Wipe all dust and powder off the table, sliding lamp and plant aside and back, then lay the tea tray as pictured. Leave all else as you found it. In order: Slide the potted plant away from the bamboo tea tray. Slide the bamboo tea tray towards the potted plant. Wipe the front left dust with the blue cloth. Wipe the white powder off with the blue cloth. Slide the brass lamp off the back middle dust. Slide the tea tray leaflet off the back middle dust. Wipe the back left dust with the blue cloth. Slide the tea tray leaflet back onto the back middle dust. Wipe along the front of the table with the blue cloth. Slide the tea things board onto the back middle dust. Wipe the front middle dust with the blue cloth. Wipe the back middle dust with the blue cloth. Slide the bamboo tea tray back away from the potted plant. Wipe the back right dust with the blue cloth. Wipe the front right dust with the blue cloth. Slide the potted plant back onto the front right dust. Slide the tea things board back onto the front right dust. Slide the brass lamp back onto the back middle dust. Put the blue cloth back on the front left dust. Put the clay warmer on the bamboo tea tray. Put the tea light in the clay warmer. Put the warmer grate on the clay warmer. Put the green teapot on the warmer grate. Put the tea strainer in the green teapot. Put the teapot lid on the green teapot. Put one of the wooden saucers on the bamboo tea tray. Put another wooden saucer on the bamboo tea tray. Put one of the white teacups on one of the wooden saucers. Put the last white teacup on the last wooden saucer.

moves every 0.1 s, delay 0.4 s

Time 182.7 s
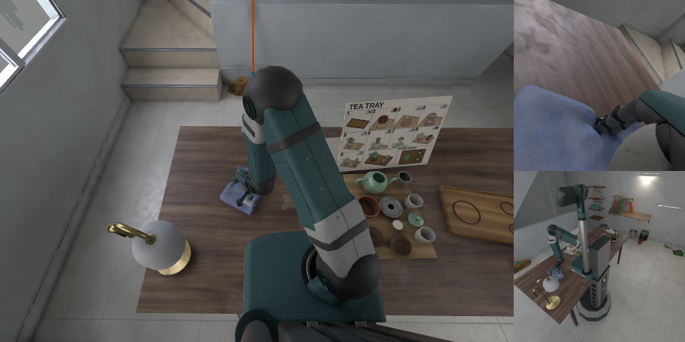C560 R487706348501600499448502585094t516493622i521596627m504607625e506564324 E500560

hold
Rt501500500i500496501
hold
Rm500497501
hold
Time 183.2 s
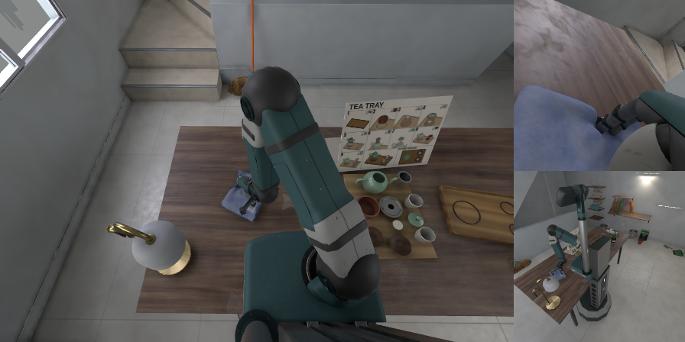C560 R489706342501600498447502585093t516493622i521596626m504607625e505564323 E500560

Ri501497500
hold
Rm501497501
Ri501497501
Ri501496501
hold
Ri500496501m500497501
hold
Rm500497501
hold
hold
Rt501499500
Ri500497501
Ri500498500
Rt501500500
Ri500499500
Rt502500500m501497500
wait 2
R501490498
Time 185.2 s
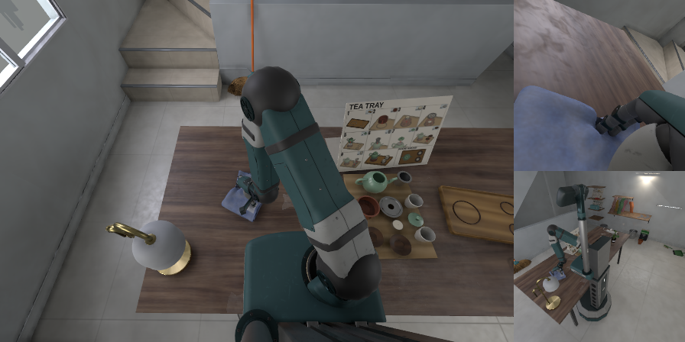C560 R489706342501600498447502585094t516492622i521596626m504606625e505564323 E500560

R501475498
R500460499t499498501i501499500
R501452501t498508503i500499500m499494500
R509457509500502499500t498518502i500493499m499488500
R518466518500505498500t498515501m500489500
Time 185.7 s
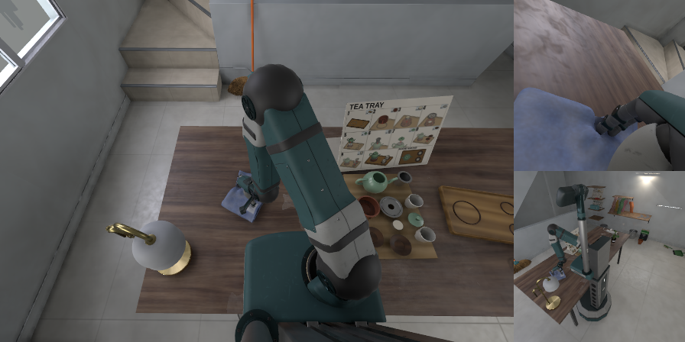C560 R490701342502600497447503585092t518492622i521595627m505604625e508559320 E500560

R528477528499508497500t499509500i500493499m500488500
R534483535498509496500t500508499i500491499m500488499
R538486539498509496500t500510500i500490500m500488500
R540486540499509496500t500510500i500489500m500488500
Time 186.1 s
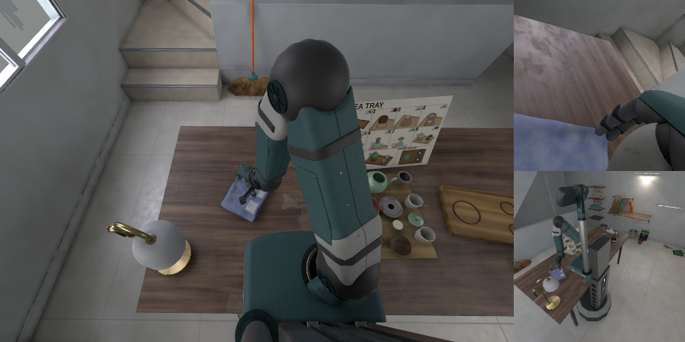C560 R493683346503600497450504586070t516506625i521589626m504593626e519544308 E500560

R541486539499508496500t500509500i500495500m500490500
R541486539499507496500t500502500i500495500m500495500
R541486539498507496500t500503500m500497500
R541486539498506496500t500504499i500495499m500498500
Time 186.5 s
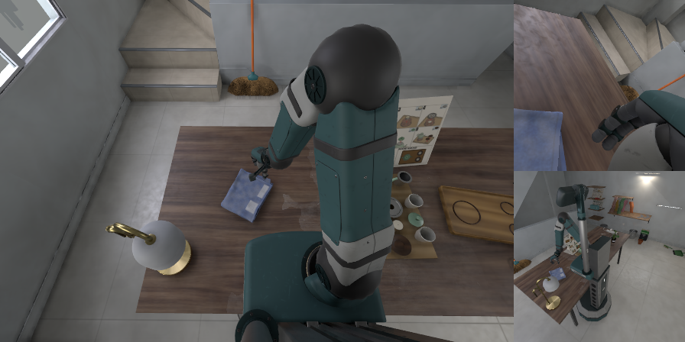C560 R507677360507600494462508592047t515516625i521577626m504579625e529540306 E500560

R541486539498505496500t500502500i500499500m500499500
R541486539498505497500
R541486539498504497500
R540486538498504497500
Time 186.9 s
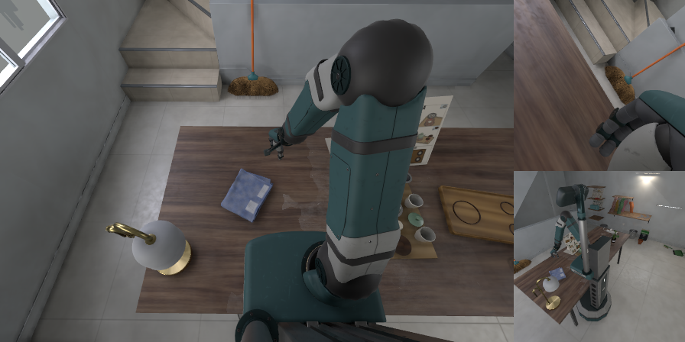C560 R523671376512599490472513595036t515521625i521572625m504572625e536540308 E500560

R540486538498503497500
R541486537498503497500
R543485533498503497500
R545483529498503497500
